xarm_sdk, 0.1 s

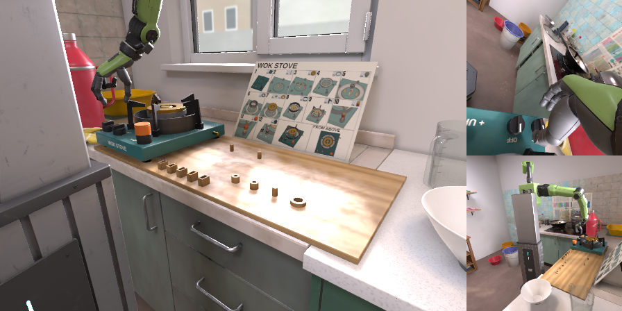R 238 -490 973, 16 -10 -98, 65 76 3, 46, tips 15 16 124, 24 77 125, 6 77 125, -10 40 66. Base. Camera -469 91 1097, 43 -83 -35, -89 -46 -2
arm.set_servo_cartesian([237.9, -489.9, 973.4, 178.4, 10.7, 139.4])
arm.set_gripper_position(409)
arm.move_thumb(14.5, 16.1, 124.1)
arm.move_index(23.7, 77.3, 125.3)
arm.move_middle(6.2, 77.4, 125.1)
arm.move_ring(-10.2, 40.3, 65.8)
base.move(0.0, 0.0, 0.0)

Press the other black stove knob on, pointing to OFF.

arm.set_servo_cartesian([236.8, -484.7, 983.1, 178.1, 9.6, 145.9])
arm.move_thumb(14.3, 15.7, 124.3)
arm.move_index(23.7, 78.1, 125.1)
arm.move_middle(6.0, 76.9, 124.5)
arm.move_ring(-10.2, 40.3, 65.9)
base.move(0.1, 0.0, 0.0)
